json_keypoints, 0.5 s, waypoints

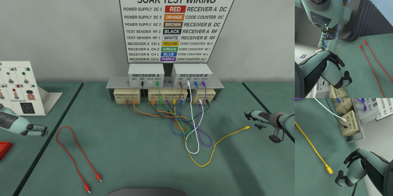R 444 -523 58, 11 -32 -94, 94 35 -1, 14, tips 14 21 90, 14 58 91, 5 36 63. L 329 352 201, 32 -12 -94, 34 94 0, 8, tips 15 -24 91, 15 -54 92, 6 -36 62. Base. Head 0 39. Camera 150 0 555, 68 0 -73, 0 -100 0
{"right": {"points": [430.6, -483.8, 170.9, 428.1, -528.4, 58.2, 460.0, -516.7, 58.0], "thumb": [14.2, 20.8, 90.1], "index": [14.1, 58.3, 91.5], "middle": [5.2, 36.5, 62.8]}, "left": {"points": [290.5, 365.9, 314.0, 333.9, 365.2, 201.2, 324.3, 338.4, 201.3], "thumb": [15.1, -24.3, 90.5], "index": [14.8, -54.5, 91.8], "middle": [5.5, -36.1, 62.1]}, "base": [0.0, 0.0, 0.000], "head": [0.000, 0.681]}

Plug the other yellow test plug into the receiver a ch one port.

{"right": {"points": [431.6, -486.7, 109.4, 429.5, -531.5, -3.2, 461.7, -520.1, -3.2], "thumb": [14.2, 20.6, 90.1], "index": [13.7, 58.3, 91.4]}, "left": {"points": [290.4, 366.0, 313.9, 333.7, 365.1, 201.2, 324.2, 338.6, 201.2], "thumb": [15.3, -24.3, 89.9], "index": [14.7, -53.8, 91.0], "middle": [5.5, -36.2, 62.2]}, "base": [0.0, 0.1, 0.000]}
